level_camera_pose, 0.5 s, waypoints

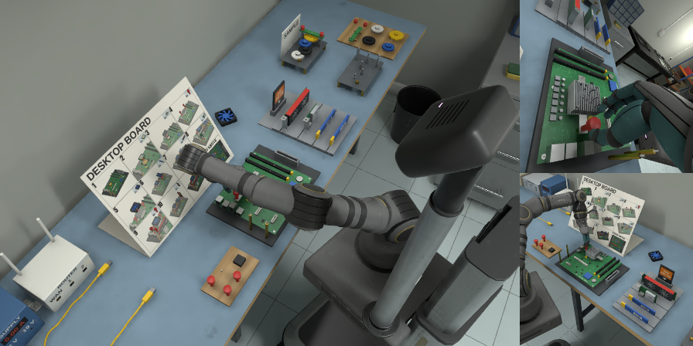R -69 1067 766, 0 100 0, 93 0 36, 26, tips 12 20 104, 20 58 105, 6 59 105. Base. Camera 1157, 0 79 61, 100 0 0
R483767441500600500593500536026t500500500i500500500m500500500 B500500500

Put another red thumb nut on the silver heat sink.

R483761436501600500584499554029t500499500i500502500m500502500
